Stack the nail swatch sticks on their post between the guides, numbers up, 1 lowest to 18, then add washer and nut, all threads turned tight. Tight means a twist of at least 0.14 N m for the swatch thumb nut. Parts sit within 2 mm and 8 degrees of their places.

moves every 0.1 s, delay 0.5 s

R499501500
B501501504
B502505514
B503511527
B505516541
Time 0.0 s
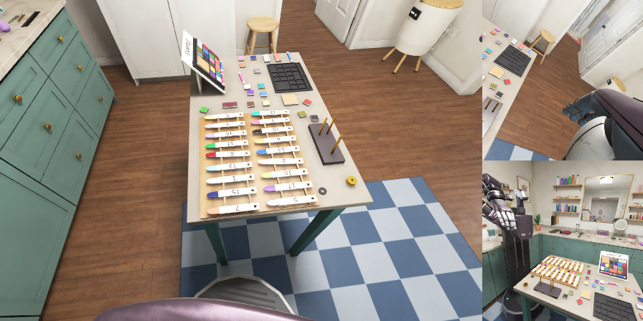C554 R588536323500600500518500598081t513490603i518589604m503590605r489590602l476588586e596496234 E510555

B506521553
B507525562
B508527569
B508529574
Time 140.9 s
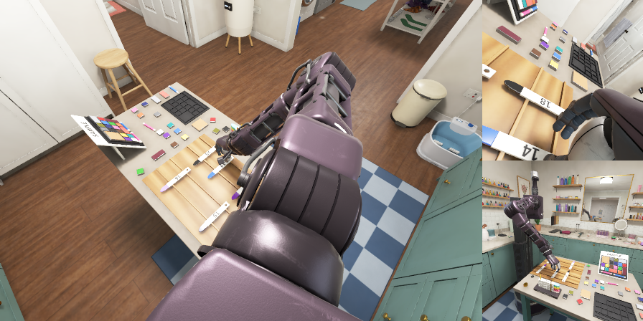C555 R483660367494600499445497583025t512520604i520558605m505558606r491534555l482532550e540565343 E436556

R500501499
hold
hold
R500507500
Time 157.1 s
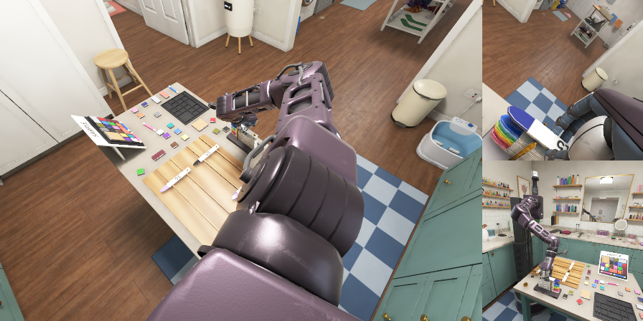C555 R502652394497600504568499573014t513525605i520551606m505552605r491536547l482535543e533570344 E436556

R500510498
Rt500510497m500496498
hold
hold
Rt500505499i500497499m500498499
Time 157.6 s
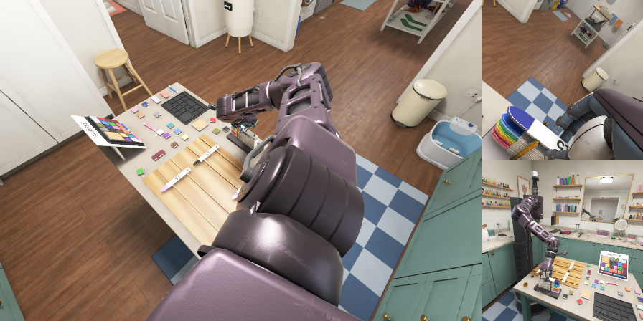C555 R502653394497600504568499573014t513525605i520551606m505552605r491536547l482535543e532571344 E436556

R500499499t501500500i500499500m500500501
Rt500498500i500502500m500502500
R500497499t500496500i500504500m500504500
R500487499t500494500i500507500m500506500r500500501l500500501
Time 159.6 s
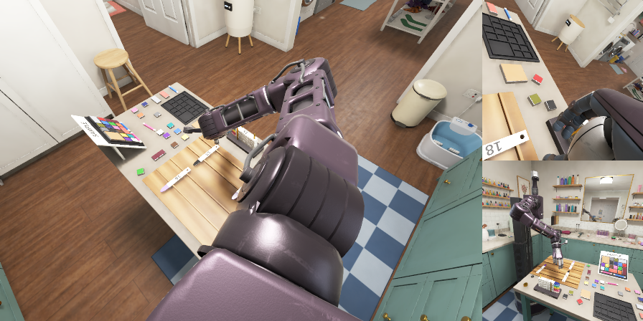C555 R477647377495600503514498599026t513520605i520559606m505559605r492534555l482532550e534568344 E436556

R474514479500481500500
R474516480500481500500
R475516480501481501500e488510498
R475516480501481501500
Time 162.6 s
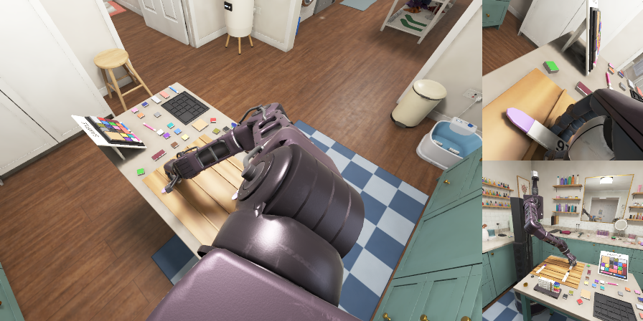C555 R439670348495600498426498568015t513524605i521551607m505553606r492534556l482532550e516591338 E436556

R511476507500508500500i499493498r500500498l500500498
R520477514500514500500r500500498l500500498
R526480518500518500500
R528481519500520500500r500500498l500500498
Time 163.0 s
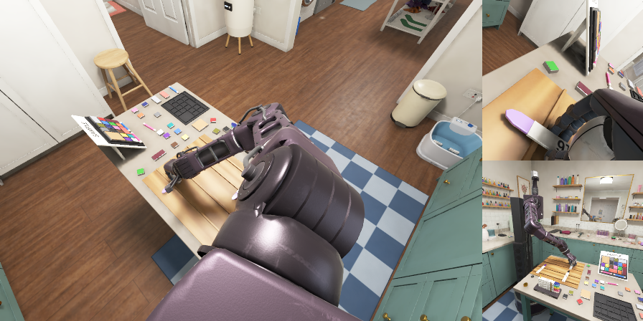C555 R440670348495600498426498568014t512525604i520551606m505553605r492534554l482533548e516591337 E436556

R528481519500520500500
R528482520500520500500r500500498l500501498e514476508
R528483520500520500500
R528485520500520500500
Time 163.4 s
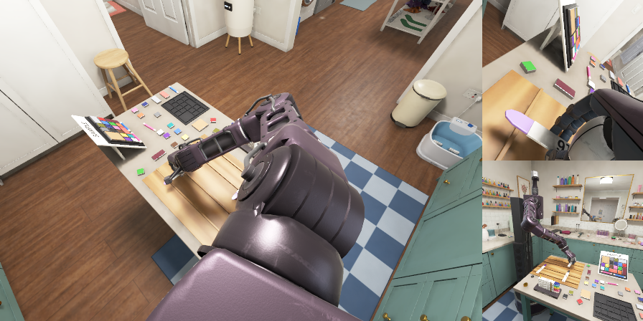C555 R445661353494600498437498578014t512525604i520551606m506552605r492533552l482533546e520586340 E436556

R528487519500520500500t502510498r500501499l500501499
R527488519500520500500
R528491519500520499500
R528493519500520500500
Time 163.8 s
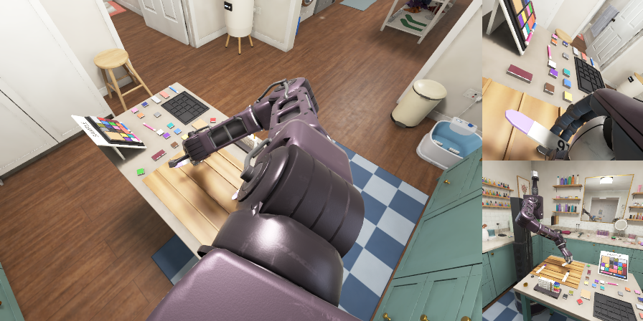C555 R455654360494600499458498591014t512525604i520551606m506552605r492533550l482533545e527578343 E436556

R528495520500520500500t502511497m499496499r500501499
R528497520500520500500
R528498520500520500500
R528499519500520500500
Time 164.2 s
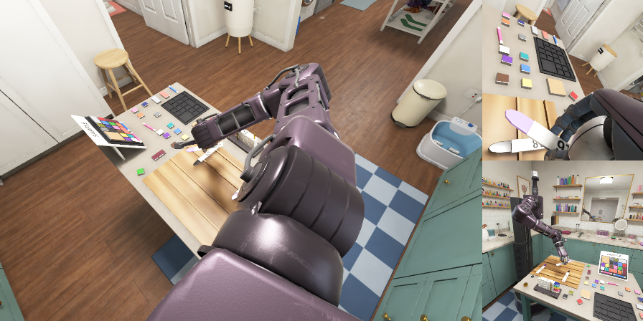C555 R468647370494600501490498599014t513525605i520551606m506552605r492534548l482534543e532571344 E436556

R528500519500520499500r499501499l500501500
R527500520500520499500
R527500520500520500500
R527500519500520500500
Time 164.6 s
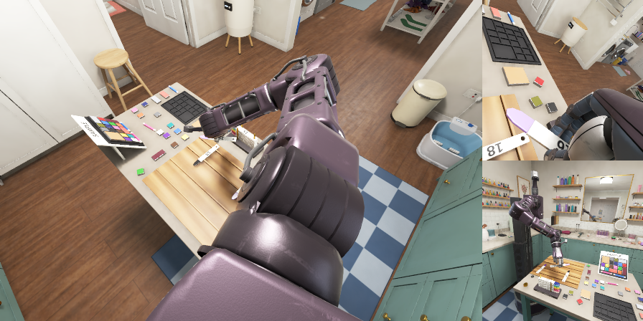C555 R478646377494600502515498599014t513525605i520551606m505552605r492535548l482534543e534567344 E436556

R525501517500517500500
R520503513500514500500
R513503508500510500500
R506502503
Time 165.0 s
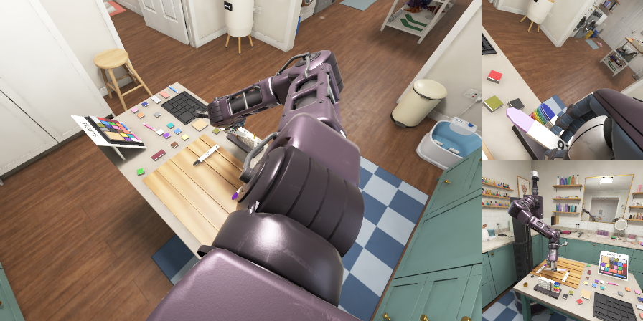C555 R491645387495600504546499589014t513525605i520551606m505552605r491536547l482535543e535565344 E436556

hold
hold
R500505500501502499500
R500510500501504499500
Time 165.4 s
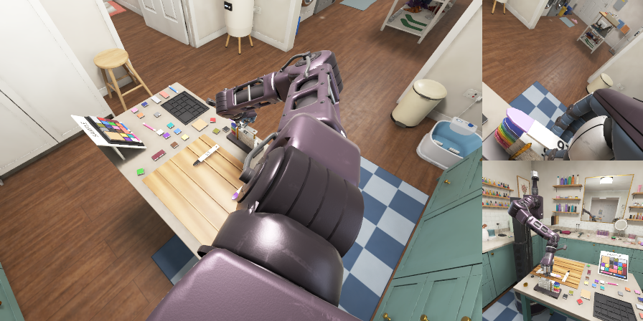C555 R501646394496600504565499576014t513525605i520551606m505552605r491536547l482535543e535565344 E436556

R499512499t500511497
R499511499
R500510499
R501508499
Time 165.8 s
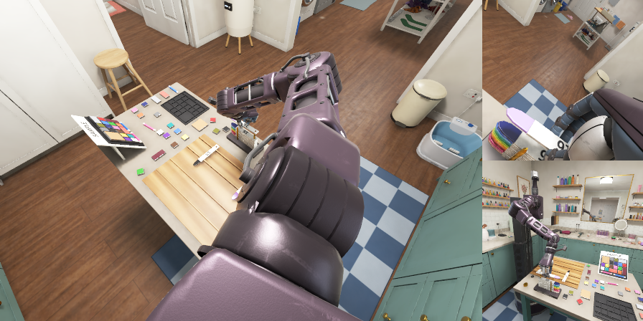C555 R502646394496600505567499574014t513525605i520551606m505552605r491536547l482535543e535565344 E436556

R500505499
hold
R500501499
hold
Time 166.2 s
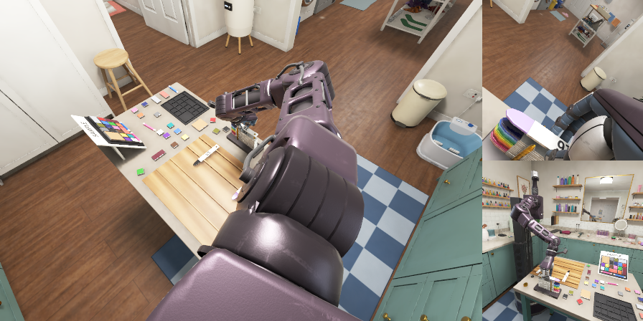C555 R501651395497600505570498572014t512525605i520551606m505552606r491536547l482535543e533570344 E436556

hold
R500500498
R499500497
hold
hold
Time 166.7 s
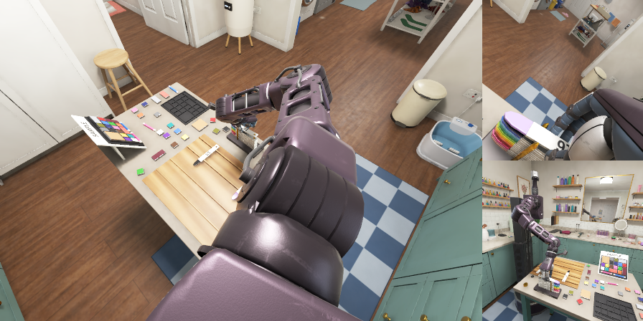C555 R501652395497600505570498572014t512525605i520551606m505552605r491536547l482535543e532571344 E436556

hold
R500506499
R500510499
R500508499
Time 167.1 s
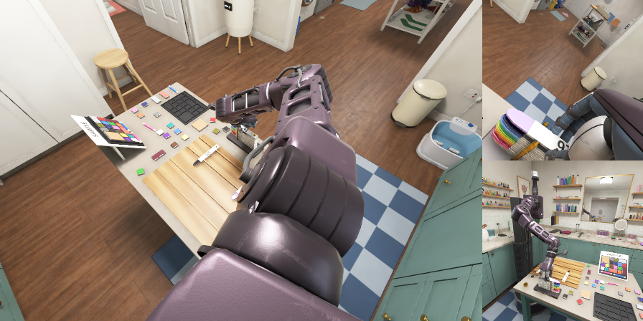C555 R501652394497600505570498572014t512525605i520551606m505552605r491536547l482535543e532571344 E436556

R499504499
hold
hold
R500501499t501508498i499494498m500497499
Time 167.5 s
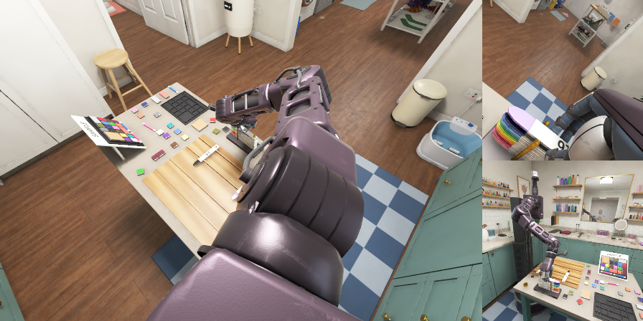C555 R501653394497600505570498572014t513525605i520551606m505552606r491536547l482535543e532572343 E436556

Rt500503500i500498500m500499500
R500500499t500499500i500501500m500501500
R499498499t500497500i500503500m500503500
R500487499t500495500i500505500m500505500
R500477498500499500500t500494500i500508499m500507500r500500503l501498502
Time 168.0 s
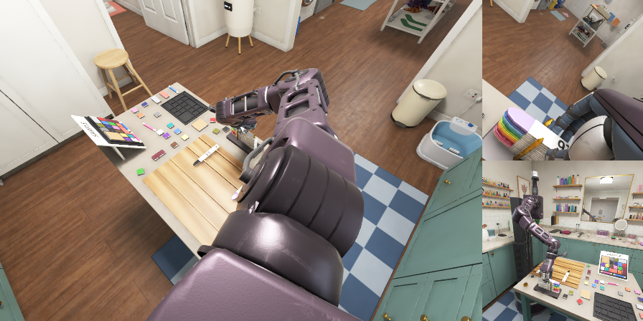C555 R501655395497600505570498572014t513525605i520551606m505552606r491536547l482535543e531573343 E436556

R500478490500493500500t500497500i499506499m500504500r500499503l500499502
R501486482500486500500i499503499m500501499r500498506l500499504
R502494478500482500500i499500500r500499504l500499502
R501499477500481500500i500499500r500500503l501498503
R500502477500480500500r500500502l501499503
